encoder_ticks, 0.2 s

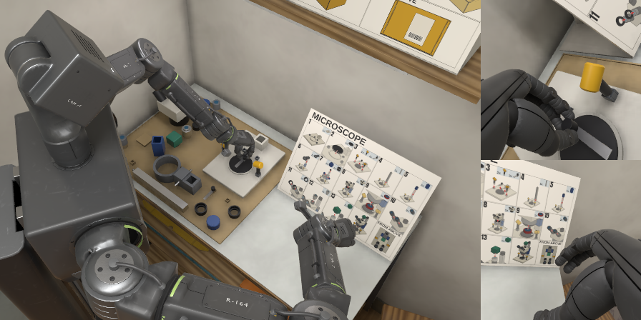R joints 84 39 -115 102 34 -41 102, 550 -92 270, 0 31 -95, 100 -1 0, 55, tips 13 6 104, 20 73 105, 5 73 106, -8 34 55, -18 32 50. L joints 54 55 -108 79 8 -25 96, 490 360 79, -1 1 -100, -100 -7 1, 6, tips 13 -28 105, 20 -49 106, 5 -45 105, -9 -35 51, -18 -34 46. Torso joints 928. Base. Camera 149 -554 1278, 21 59 -78, 94 -34 0
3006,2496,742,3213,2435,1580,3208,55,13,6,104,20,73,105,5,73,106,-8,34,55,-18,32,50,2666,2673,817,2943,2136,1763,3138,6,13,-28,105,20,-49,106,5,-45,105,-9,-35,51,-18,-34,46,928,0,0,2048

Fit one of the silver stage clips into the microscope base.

3007,2497,743,3216,2434,1579,3209,55,13,5,104,20,73,105,5,73,106,-8,34,55,-18,33,50,2694,2576,771,2750,2251,1866,3088,0,15,-35,103,19,-44,104,5,-45,104,-9,-35,50,-18,-34,46,928,0,0,2048
